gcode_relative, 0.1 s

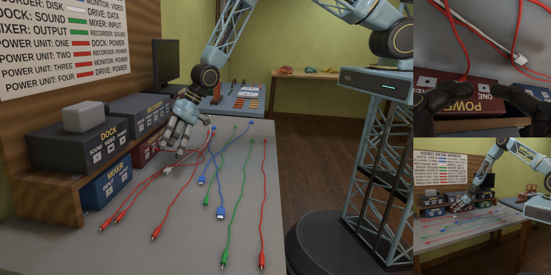R 874 16 67, 49 16 -86, -6 99 15, 23, tips 0 -24 157, 30 119 162, 0 22 160, -30 119 161. Camera 847 884 421, -12 -93 -35, -99 12 2

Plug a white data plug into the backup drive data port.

G91 G1 X-10.4 Y11.9 Z-5.3 A-0.4 B0.6 C3.9 S24.2
M100 (middle) 0.0 1.0 0.1
